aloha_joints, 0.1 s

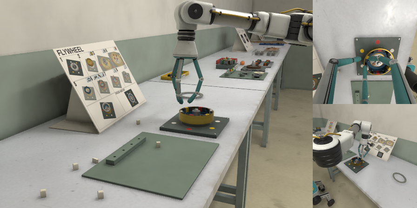R joints 87 70 -72 104 92 -97 -116, 566 -431 76, 0 7 -100, -86 51 4, 28, tips 0 -21 199, 18 10 200, -17 10 199. Torso joints 256. Base. Camera 207 598 356, 39 -88 -26, -91 -41 0
[1.519, 1.229, -1.261, 1.811, 1.605, -1.687, -2.032, 0.16, 0.000, -0.021, 0.199, 0.018, 0.010, 0.200, -0.017, 0.010, 0.199, 0.256, 0.000, 0.000, 0.000]

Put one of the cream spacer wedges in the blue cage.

[1.525, 1.120, -1.256, 1.712, 1.591, -1.680, -1.981, 0.16, 0.000, -0.021, 0.199, 0.017, 0.010, 0.199, -0.017, 0.010, 0.199, 0.256, 0.000, 0.000, 0.000]
